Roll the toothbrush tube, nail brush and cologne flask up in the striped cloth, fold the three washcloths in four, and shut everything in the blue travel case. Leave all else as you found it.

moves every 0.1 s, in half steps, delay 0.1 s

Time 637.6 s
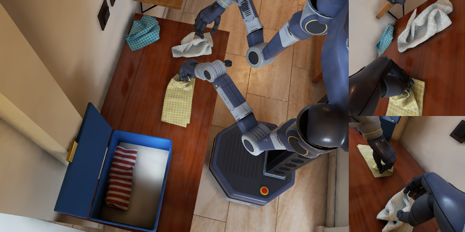C568 R535778458493597476412483455040t515519625i521574625m504574625r488575621l473577609e588767424 L517800416483598490551500414000t514452624i522448626m502454625r488453622l472451609e577768333

L520506500498482504500
L512504499499488502500
hold
L503498499
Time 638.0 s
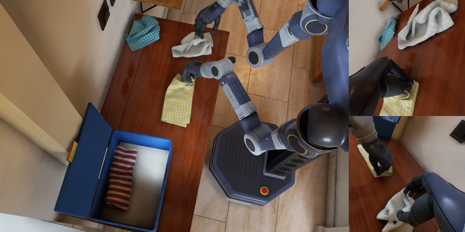C568 R535778458493597476412483455040t515519625i521574625m504574625r488575621l473577609e588767424 L520801416483598487561500420000t514452624i522448626m502454625r488453622l472451609e579769333

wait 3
L501498498
Lt504479490i498516494m502504497r499496500l499497500
L501498498t502501498i499500498m501491500r498483503l498486501
L500496500t500522501i499485499m501478500r499477501l499478501
Lt500524501i496480500m501479501r500483500l501479500
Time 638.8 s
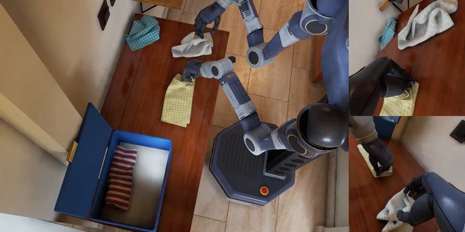C568 R535778458493597476412483455040t515519625i521574625m504574625r488575621l473577609e588767424 L520801416483598487560500420000t516450623i526448626m503452625r487448622l471447610e579769334

L501496498t500525501i499485500m501483499r502492498l502488499
L501496498t500514500i499491500m501491500r501494499l501494499
L499494497t499507500
L499486497m500498501
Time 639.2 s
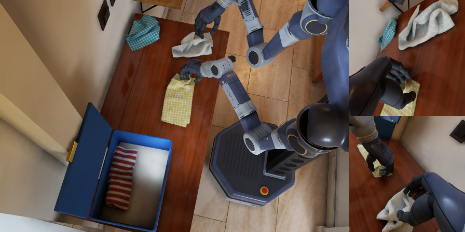C568 R535778458493597476412483455040t515519625i521574625m504574625r488575621l473577609e588767424 L520800416483598487560500420032t516477624i522429626m504429625r488430622l472427610e578769334

L497476497
L495472496t500499500
L494472493501502498500t500499500
L491472487502514496500
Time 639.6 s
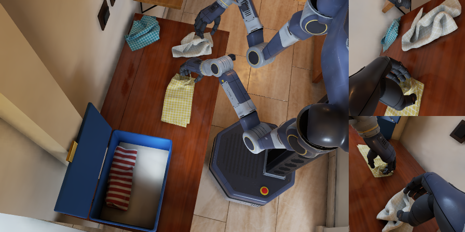C568 R535778458493597476412483455040t515519625i521574625m504574625r488575621l473577609e588767424 L519796416483598487560500420037t515479624i521428626m504427626r487427622l472425609e577768335

L488472479503526493500
L485472476504532491500
L485474476503532493500
L485474476503532493500
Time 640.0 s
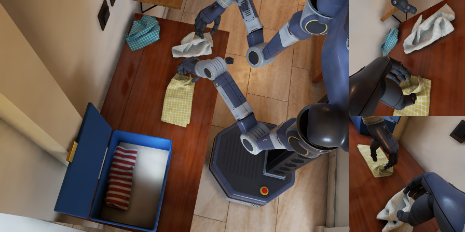C568 R535778458493597476412483455040t515519625i521574625m504574625r488575621l473577609e588767424 L516790412486599492546499411036t515479624i521428626m504427626r487427622l472425609e575768334

L486474478503532493500
L491482485504520495500
hold
hold
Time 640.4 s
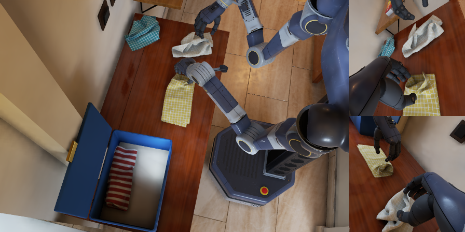C568 R535778458493597476412483455040t515519625i521574625m504574625r488575621l473577609e588767424 L513786409489599497526500403036t515479624i521428626m504427626r487427622l472425609e571767334

hold
L495504487499510497500t500505500i500495500m500495500r500495500l500495500
L486508472500522496500
L483510466501526494500
